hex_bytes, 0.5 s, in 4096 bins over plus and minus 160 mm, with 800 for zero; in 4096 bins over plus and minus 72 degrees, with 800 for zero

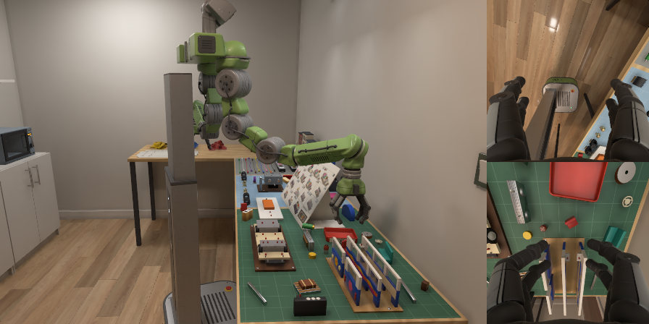R 373 464 1060, 0 100 -5, 100 0 5, 59, tips 18 -38 146, 18 38 147, -18 38 147, -18 -37 147. L -286 401 2011, 0 100 0, 94 0 33, 126, tips 18 74 147, 18 -74 147, -18 -74 147, -18 74 147. Base. Camera 1407, 0 24 97, 100 0 0

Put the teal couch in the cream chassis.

8008008008008008008718008008008008008008008008008008008008008008008008008000008008008008008008008008008008008008009F94D9871
